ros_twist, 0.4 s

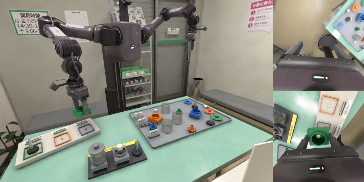R 164 -553 157, 0 0 -100, -99 10 0, 68. L 483 284 377, 0 0 -100, 0 -100 0, 110. Base. Camera 698 -882 452, -51 79 -35, 85 53 -5

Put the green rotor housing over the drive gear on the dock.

right_twist: {linear: {x: -0.115, y: -0.210, z: 0.010}, angular: {x: 0.00, y: 0.00, z: -0.40}}
right_gripper: {position: 0.058}
left_twist: {linear: {x: 0.000, y: -0.001, z: 0.000}, angular: {x: 0.00, y: 0.00, z: 0.00}}
left_gripper: {position: 0.110}
cmd_vel: {linear: {x: 0.000, y: 0.000}, angular: {z: 0.000}}
